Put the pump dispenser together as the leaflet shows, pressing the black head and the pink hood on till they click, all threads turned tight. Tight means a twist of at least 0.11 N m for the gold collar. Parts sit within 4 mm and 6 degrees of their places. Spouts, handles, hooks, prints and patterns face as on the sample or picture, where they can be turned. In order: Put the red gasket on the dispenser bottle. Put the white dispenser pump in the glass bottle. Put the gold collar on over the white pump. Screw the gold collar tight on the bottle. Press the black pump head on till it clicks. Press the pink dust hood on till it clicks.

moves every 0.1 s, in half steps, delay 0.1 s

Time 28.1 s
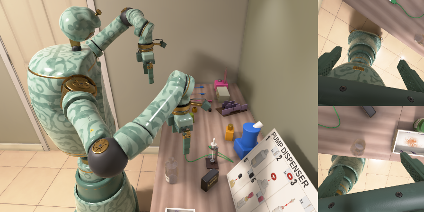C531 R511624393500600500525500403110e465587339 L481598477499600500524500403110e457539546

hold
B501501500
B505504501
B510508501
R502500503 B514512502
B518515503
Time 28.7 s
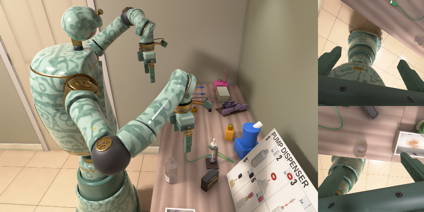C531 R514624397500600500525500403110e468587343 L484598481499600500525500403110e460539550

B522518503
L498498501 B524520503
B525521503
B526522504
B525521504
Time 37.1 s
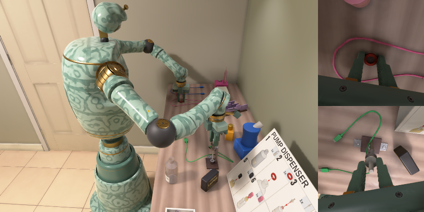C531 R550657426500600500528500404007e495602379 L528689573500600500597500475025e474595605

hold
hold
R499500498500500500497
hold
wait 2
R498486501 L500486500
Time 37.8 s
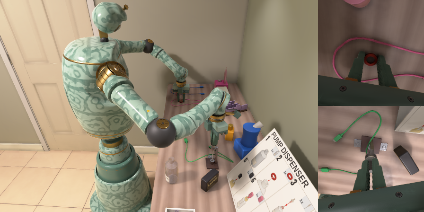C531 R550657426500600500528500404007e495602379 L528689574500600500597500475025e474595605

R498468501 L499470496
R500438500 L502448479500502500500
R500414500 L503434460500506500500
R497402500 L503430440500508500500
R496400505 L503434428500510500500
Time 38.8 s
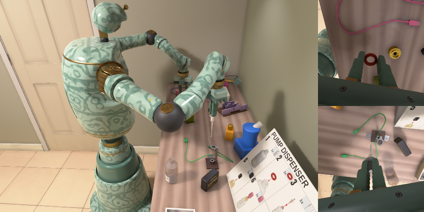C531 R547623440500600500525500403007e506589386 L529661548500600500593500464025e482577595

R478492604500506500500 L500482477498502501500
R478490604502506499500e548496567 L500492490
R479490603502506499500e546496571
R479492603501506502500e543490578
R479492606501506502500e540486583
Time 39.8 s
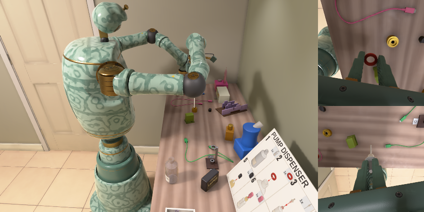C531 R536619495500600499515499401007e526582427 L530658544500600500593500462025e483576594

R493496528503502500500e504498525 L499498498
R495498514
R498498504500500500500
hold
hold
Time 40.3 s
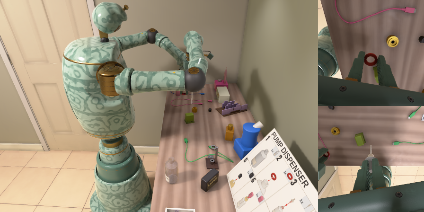C531 R535619500500600499514499401007e527581430 L530657544500600500593500462025e483576594

B499499497
B498495489
B496490477
B493486465
B490482453
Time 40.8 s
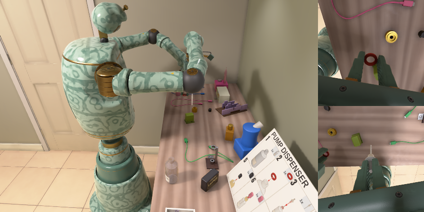C531 R535619492499600499509499400007e522582419 L532658535500600499591500458025e489576585

R498498497 B488478444
B486474436
B485472431
B484471426
B483470424
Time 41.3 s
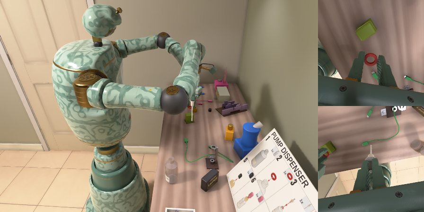C531 R529619454499600499489499401007e503582389 L534658498499600500580500440025e502576558

B483470424
B483471426
B485473432
B487475438
B488478445
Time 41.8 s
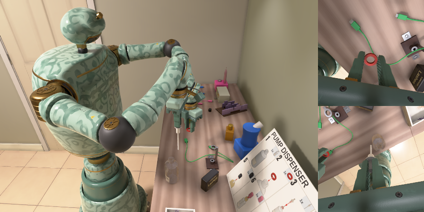C531 R505619403499600500459500409007e457582346 L524657443500600500558500419025e512576506

B490482455
B493486466
B496491478
B498496490
hold
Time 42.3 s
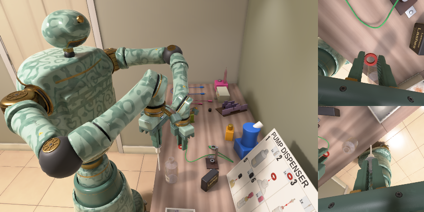C531 R490619383499600500447500415007e439582336 L514657420500600500547500411025e511576488

hold
hold
hold
R499498486500502500500 L495496494500504500500
R503498468500506500500 L489492488500510500500
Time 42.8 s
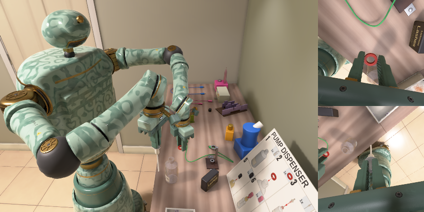C531 R490619384499600500447500415007e439582336 L514657420500600500547500411025e511576489

R504500439500510500500 L480488477500520500500
R506500418500512500500 L473484468500528500500
R505498416502514499500e469510476 L468480461500532500500
R503498428502512499500e476510481 L468478461500534500500
R502498449500508500500e483504488 L472482466499530498500
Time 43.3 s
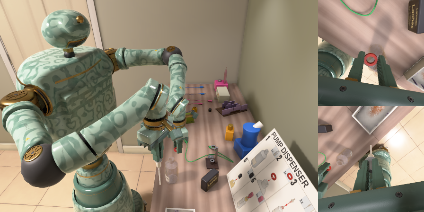C531 R492619365499600501438500421007e431583329 L508653412499600500524500403025e509575481

R503500470498506501500 L477486472499524498500
R502498486 L484490482500518500500
L490494490500510500500
L496496495
L499498498
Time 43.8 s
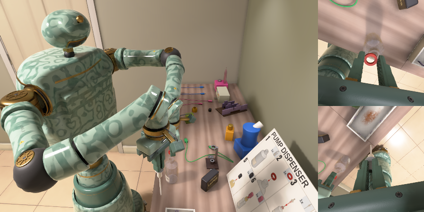C531 R493619359499600501436500423007e430583328 L503651407500600500507500400025e508575477

hold
hold
L498510497
L497520492
L497524492501500502500
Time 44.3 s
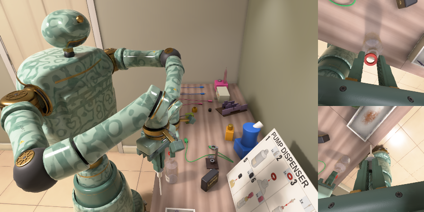C531 R493619359499600500436500423007e430583328 L503653406500600500507500400025e508576475

L497522492
L498518497
L498512501500500500513
hold
L500502500
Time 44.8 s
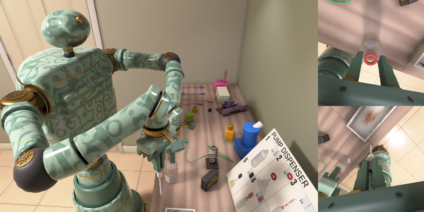C531 R493619359499600500436500423007e430583328 L503657405499600500507501400038e507579474

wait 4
L498498501
hold
L498498501
hold
L498498501
hold
R500500503 L500496500
R501500514 L500486503
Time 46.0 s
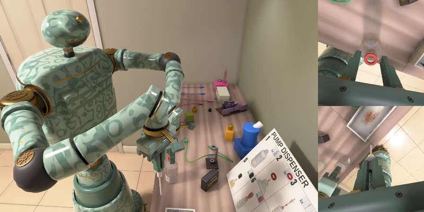C531 R493619359499600500436500423007e430583328 L502657405499600500507500400038e507579474

R506498531 L502474509500498500503
R512498559 L509468536500488500500
R515498584 L518470564500478500504
R519498598500500497500e550498543 L526480585500470500500
R519500603e552500549 L529490596500466500504
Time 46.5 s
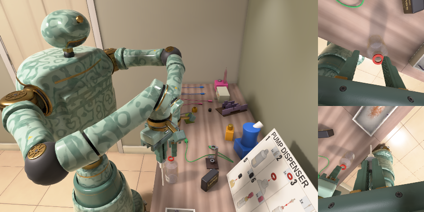C531 R496619374499600500436500423007e439581336 L506650414499600500519500402045e510572486

R520502600e551496554 L529496598500464500500
R519504596e549496558 L529496598500464500504
R516508585e540500553 L529496598500464500500
R513510570e532504546 L526496595501466502500
R509506548 L524496582501470502500
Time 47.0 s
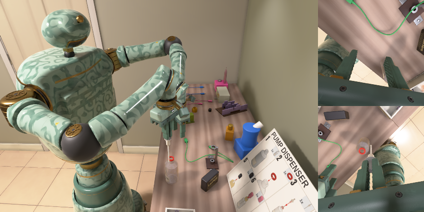C531 R501620399500600501436500423007e451581350 L514649441500600499551499414053e511569513

R503504528 L519498566502476499503
L514498545502484499500
R500500503 L508498527501490502500
hold
hold
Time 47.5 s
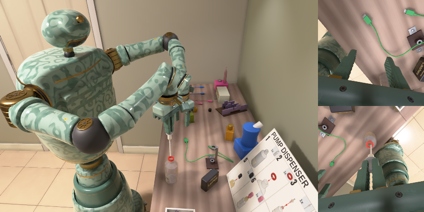C531 R502621405500600501436501423007e452581353 L518649455499600499565500424056e509569523

L498498501502500499500
L498498501
hold
hold
R500508503
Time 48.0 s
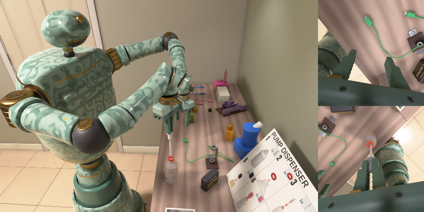C531 R502621405500600501436501423007e452581353 L518649455500600500565500424056e509568523

R502520506501500502500
R502538506
R501554504
R500562503e498552504
R500564500e496556505
